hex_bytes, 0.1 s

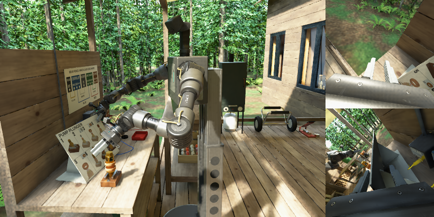R -465 420 1492, -5 30 -95, -84 50 20, 55. L -319 419 979, -70 58 -42, -52 0 86, 25. Base. Camera 1471, -1 23 97, 100 3 0

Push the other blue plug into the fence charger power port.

8038007E6800800800805800800800800800800C4A800800800
